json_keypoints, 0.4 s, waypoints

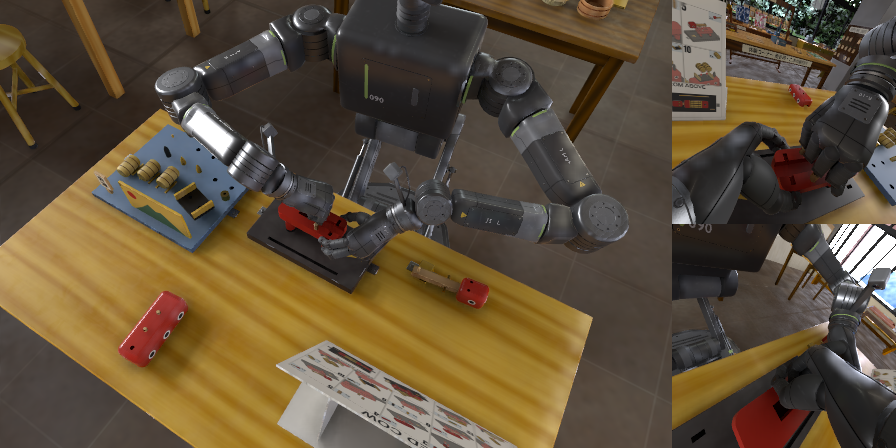R 398 -59 70, -10 -3 -99, -40 92 2, 0, tips 35 65 102, 21 42 64, 6 40 63, -10 38 59, -22 37 55. L 429 -5 68, -15 -77 -61, -99 14 7, 55, tips 13 -7 124, 23 -76 125, 7 -77 125, -10 -43 56, -22 -42 51. Base. Camera 916 205 900, -51 -21 -83, -40 91 1
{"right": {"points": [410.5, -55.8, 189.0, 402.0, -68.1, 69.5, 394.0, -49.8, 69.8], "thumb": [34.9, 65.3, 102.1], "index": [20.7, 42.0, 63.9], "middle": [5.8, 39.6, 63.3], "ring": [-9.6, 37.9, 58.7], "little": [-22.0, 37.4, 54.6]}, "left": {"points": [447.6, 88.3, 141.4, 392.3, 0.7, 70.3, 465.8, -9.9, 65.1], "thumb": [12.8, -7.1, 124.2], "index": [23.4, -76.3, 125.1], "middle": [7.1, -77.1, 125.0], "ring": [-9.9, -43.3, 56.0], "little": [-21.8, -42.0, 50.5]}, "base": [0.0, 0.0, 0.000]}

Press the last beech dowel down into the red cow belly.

{"right": {"points": [411.9, -54.0, 202.6, 402.7, -68.8, 83.4, 394.7, -50.4, 83.4], "thumb": [34.4, 65.5, 101.9], "index": [20.8, 41.9, 63.9], "middle": [6.2, 40.1, 64.6], "ring": [-9.7, 37.2, 58.7], "little": [-21.7, 37.6, 54.9]}, "left": {"points": [449.7, 88.1, 141.4, 400.8, -0.3, 70.0, 460.1, -8.8, 65.3], "thumb": [19.4, -31.2, 122.2], "index": [22.4, -66.2, 124.2], "middle": [5.6, -67.5, 122.4], "ring": [-10.0, -43.5, 55.9], "little": [-21.4, -42.0, 50.4]}, "base": [0.1, 0.1, 0.000]}
